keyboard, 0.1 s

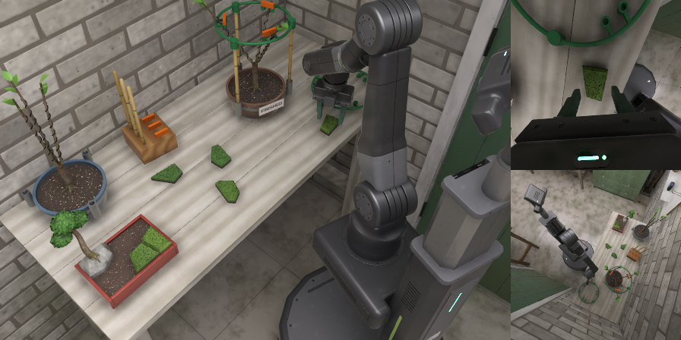R 209 1015 1100, 0 100 0, 92 0 -38, 57. Base. Camera 1062, -2 75 66, 100 2 0

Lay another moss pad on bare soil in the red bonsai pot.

> f7 s1 x3
